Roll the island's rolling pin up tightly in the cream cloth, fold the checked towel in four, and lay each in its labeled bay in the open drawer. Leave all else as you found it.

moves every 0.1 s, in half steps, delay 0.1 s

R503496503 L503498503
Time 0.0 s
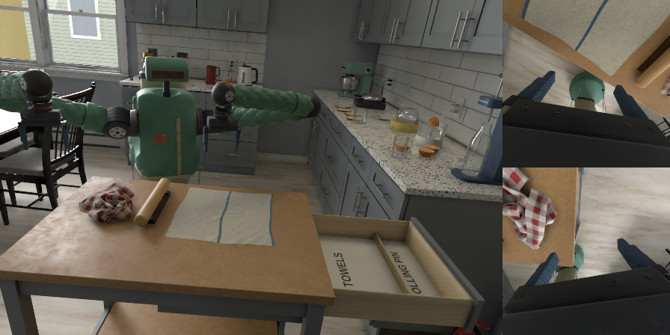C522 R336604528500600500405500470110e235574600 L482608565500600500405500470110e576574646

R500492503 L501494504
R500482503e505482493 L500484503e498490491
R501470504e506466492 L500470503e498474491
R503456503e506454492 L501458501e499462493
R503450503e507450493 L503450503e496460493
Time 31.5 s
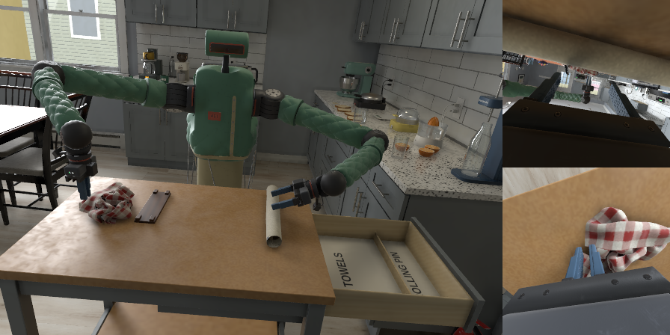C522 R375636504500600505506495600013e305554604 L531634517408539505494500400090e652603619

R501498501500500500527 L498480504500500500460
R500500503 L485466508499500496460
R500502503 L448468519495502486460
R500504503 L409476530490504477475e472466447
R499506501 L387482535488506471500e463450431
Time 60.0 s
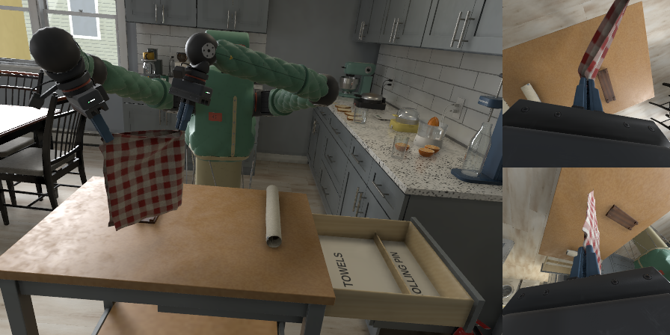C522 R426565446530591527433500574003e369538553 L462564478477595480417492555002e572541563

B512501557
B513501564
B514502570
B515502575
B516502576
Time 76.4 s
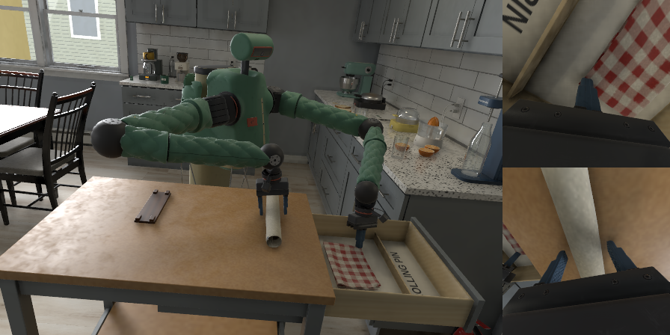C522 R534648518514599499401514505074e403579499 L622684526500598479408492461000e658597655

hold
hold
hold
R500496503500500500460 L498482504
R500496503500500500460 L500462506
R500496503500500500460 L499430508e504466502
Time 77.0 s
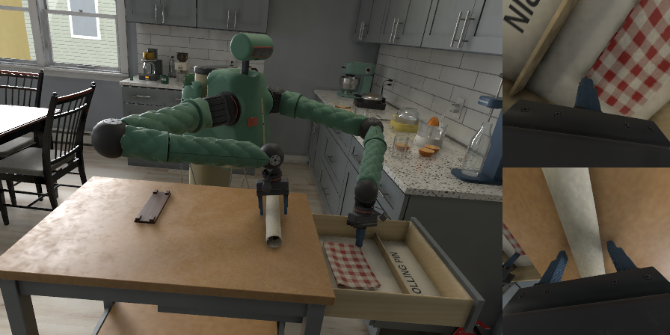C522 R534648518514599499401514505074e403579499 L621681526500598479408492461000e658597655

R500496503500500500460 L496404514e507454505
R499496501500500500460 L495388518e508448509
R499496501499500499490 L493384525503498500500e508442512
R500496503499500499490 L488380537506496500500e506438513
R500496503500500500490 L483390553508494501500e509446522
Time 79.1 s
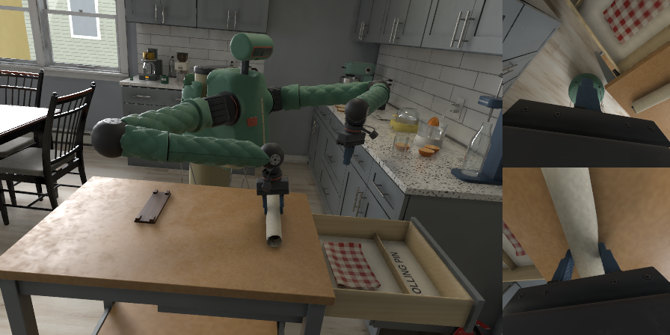C522 R534646518514599500401514505044e403579499 L607613565500600500417500445000e665554678

R569436490
R603458484e618440455
R625484478
R632494477499498499500
R630496478499498499500e645460471
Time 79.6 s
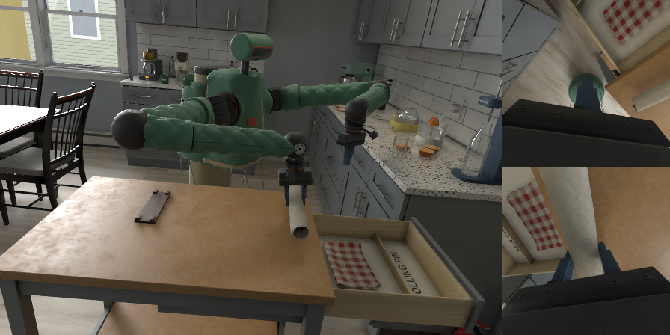C522 R556636514514599500401514505044e425567490 L607613565500600500417500445000e665554678

R627496478e643468478
R627496478e643476486
R630498478e644484493
R632496477499498499500e639488500
R629500477e639498506
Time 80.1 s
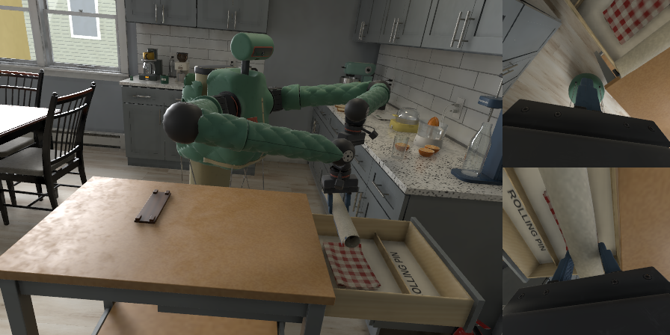C522 R592636507514599500401514504044e462558485 L607613565500600500416500445000e664554677

R629506477e638508511
R629516477e638516517
R629522477e637526523
R627532478e638532530
R623542479e635544535
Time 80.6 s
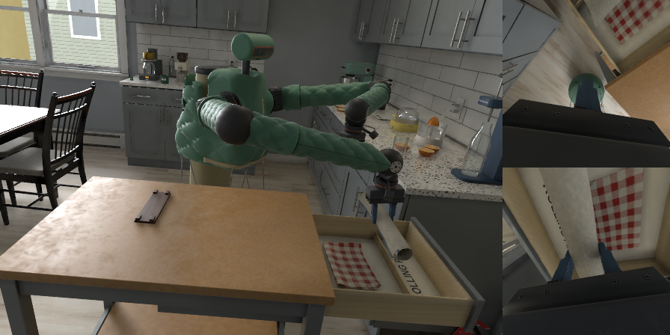C522 R629640500514599500401514503044e497559488 L607613565500600500417500445000e664553677

R615546479e632550541
R608546480
R580532485
R549518492
R520504496
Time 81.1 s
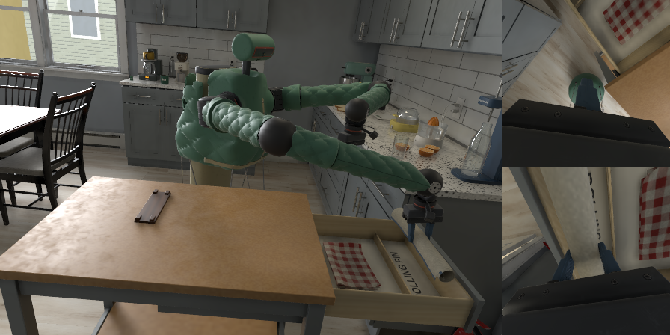C522 R659653494514599500401514503044e526568498 L607613565500600500416500445000e664553677

hold
hold
hold
R499498501
hold
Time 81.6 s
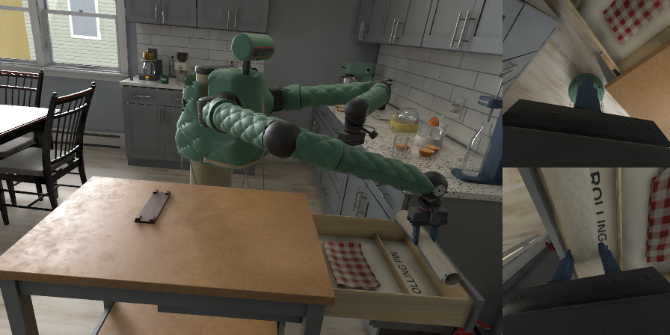C522 R662654494514599500401514503044e529569499 L607613565500600500417500445000e664553677

R499496501
hold
hold
hold
R499496501
hold
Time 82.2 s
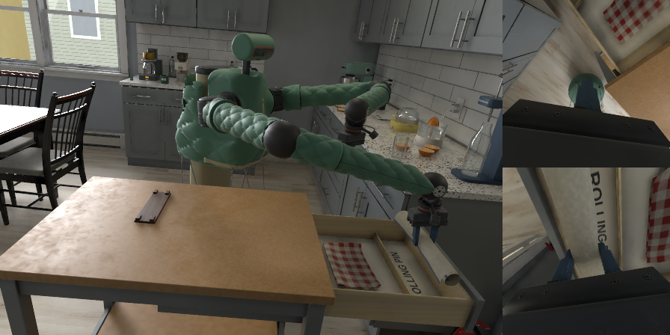C522 R661654493514599500401514503044e529569499 L607613565500600500417500445000e664553677

hold
hold
R500514503
R501540504
R503570503
R501586501
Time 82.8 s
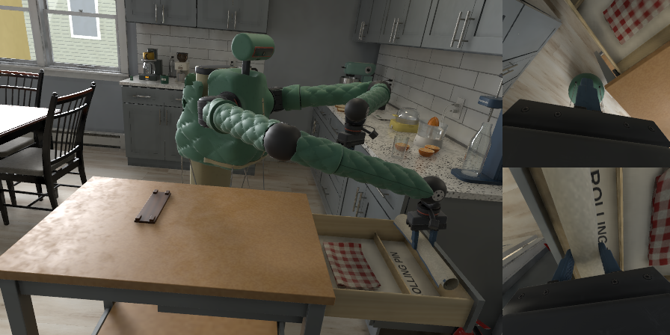C522 R662659493514599500401514503044e530572499 L607613565500600500417500445000e664553677

R491582502e526554512
R481562503
R476540506
R473530505
R483516502
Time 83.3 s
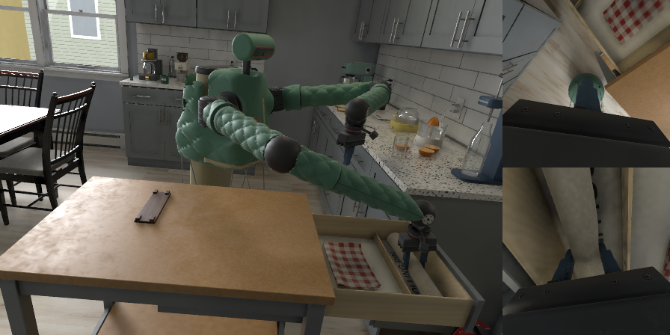C522 R658681493514599499401514503044e529582498 L607613565500600500417500445000e664553677

R491506502
R497498503
hold
hold
R499494501
hold
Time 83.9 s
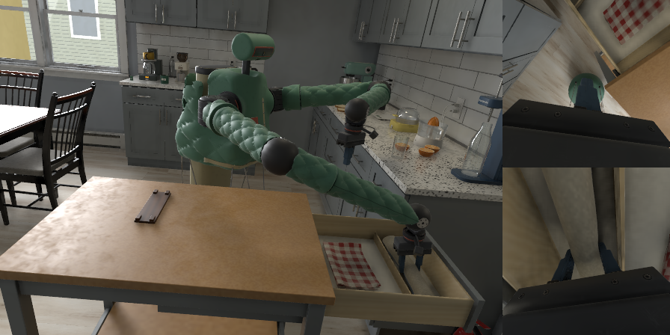C522 R656683494515599500401515503044e529583498 L607613565500600500417500445000e664553677

hold
hold
R498496504500500500516
hold
hold
hold
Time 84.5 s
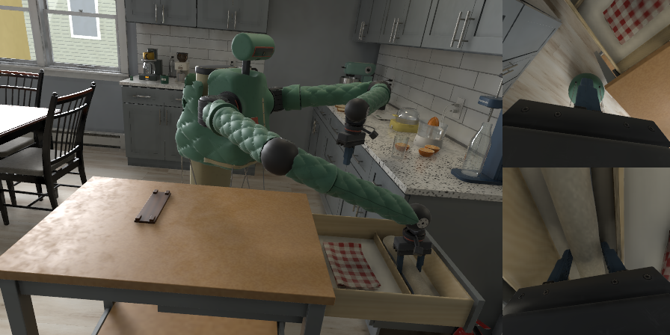C522 R656683494514599500401514503060e529583498 L607613565500600500417500445000e664553677

hold
hold
hold
hold
R500494503
hold
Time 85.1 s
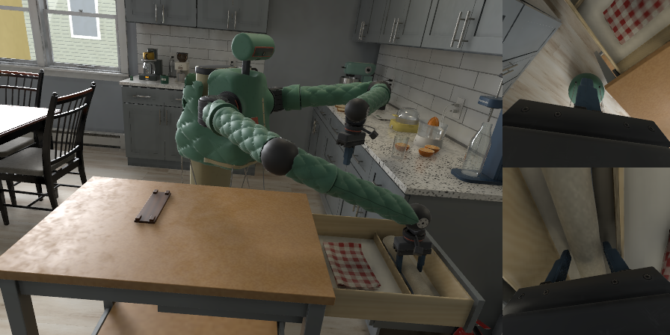C522 R656683494514599500401514503060e529583498 L607613565500600500417500445000e664553677

hold
hold
R497484503
R494466502
R491436502
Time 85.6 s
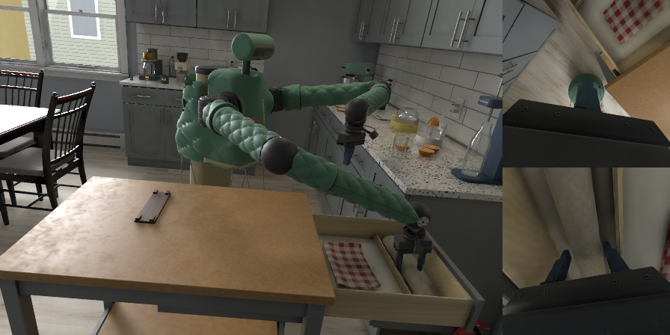C522 R656681494514599500401514503060e528582498 L607613565500600500417500445000e664553677

R484410503 L498496504
R472396498
R464392492e472456490
R457390487e467454489
R453392486e461458489
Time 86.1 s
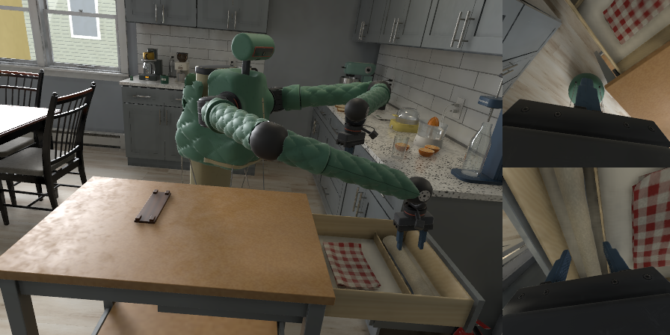C522 R649655492515599499401515503060e519570494 L607613565500600500416500445000e664553677

R450394486
R451394487
R454400487
R458410489
R471434494e487480501
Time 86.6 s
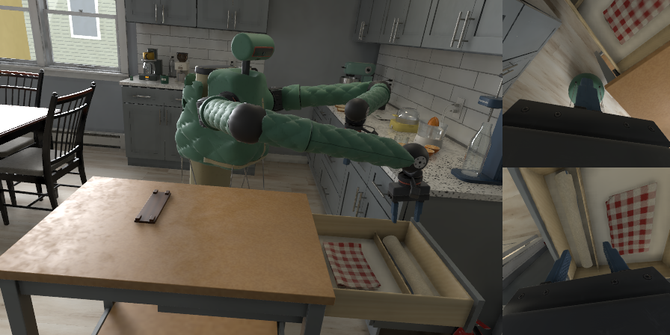C522 R636628488515599499401515503060e503557490 L607613565500600500417500445000e664554677

R483460499
R492480499
hold
hold
hold
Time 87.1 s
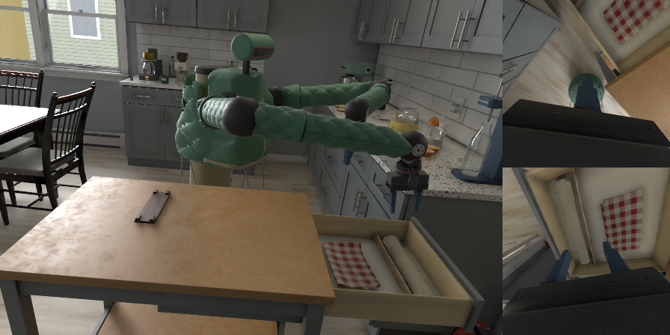C522 R633621487514599500401514503060e498553490 L607613565500600500417500445000e664554677

L498496504499500499540
L498496504499500499540
L500496503500500500540
R500496503 L500498503500500500540
L499498501500500500540
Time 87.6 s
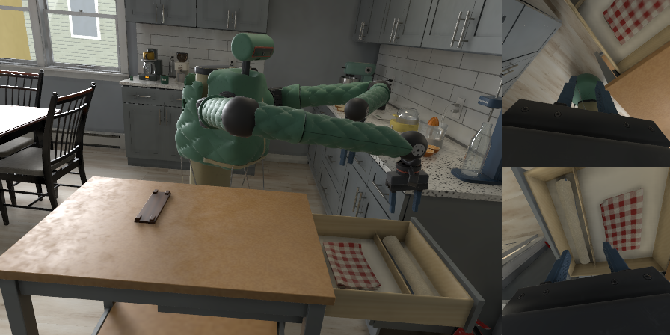C522 R633621487514599500401514503060e498552490 L607613565500600500417500445047e664553677

L499498501500500500525
hold
hold
hold
hold
